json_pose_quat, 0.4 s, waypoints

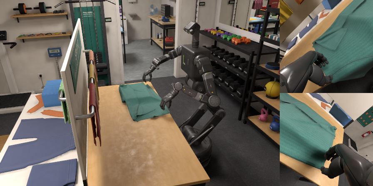R 365 -331 863, 0 0 -100, 100 4 0, 30, tips 15 25 124, 21 70 126, 4 69 126, -13 70 122, -27 72 109. L 339 243 849, 0 0 -100, -100 1 0, 40, tips 15 -19 125, 21 -74 125, 4 -74 125, -13 -75 122, -28 -77 109. Base. Camera 869 1871 1837, -17 -88 -44, -98 20 -3
{"right": {"position": [0.365, -0.331, 0.863], "rotation": [0.001, 0.693, 0.721, 0.002], "gripper": 0.030, "thumb": [0.015, 0.025, 0.124], "index": [0.021, 0.070, 0.126], "middle": [0.004, 0.069, 0.126], "ring": [-0.013, 0.070, 0.122], "little": [-0.027, 0.072, 0.109]}, "left": {"position": [0.339, 0.243, 0.849], "rotation": [0.000, 0.702, -0.712, 0.000], "gripper": 0.040, "thumb": [0.015, -0.019, 0.125], "index": [0.021, -0.074, 0.125], "middle": [0.004, -0.074, 0.125], "ring": [-0.013, -0.075, 0.122], "little": [-0.028, -0.077, 0.109]}, "base": [0.000, 0.000, 0.000]}

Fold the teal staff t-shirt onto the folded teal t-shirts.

{"right": {"position": [0.366, -0.331, 0.863], "thumb": [0.015, 0.024, 0.124]}, "left": {"position": [0.347, 0.243, 0.815], "thumb": [0.015, -0.019, 0.124], "middle": [0.004, -0.075, 0.125], "little": [-0.027, -0.078, 0.109]}}
